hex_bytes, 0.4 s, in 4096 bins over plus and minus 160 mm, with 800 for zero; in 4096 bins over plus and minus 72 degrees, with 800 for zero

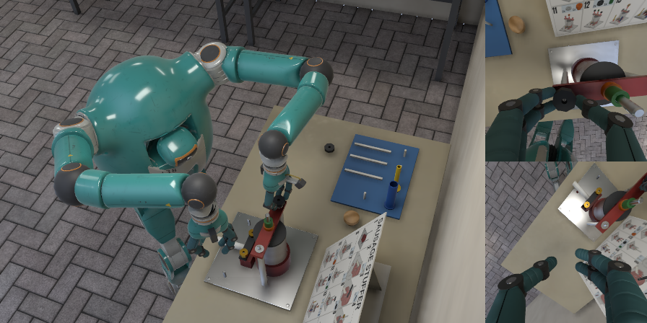R -174 1112 658, -1 100 1, 93 0 37, 27, tips 0 -22 145, 12 22 147, -12 21 147. L -22 1239 876, 0 100 0, -53 0 -85, 26, tips 0 21 145, 12 -24 146, -12 -22 147. Base. Camera 1463, -7 77 63, 100 10 0

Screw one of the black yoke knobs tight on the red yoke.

800800800800800800C898008008008008008008008008007E87E68027FE803DA4E91800800800800800800800800800800800800
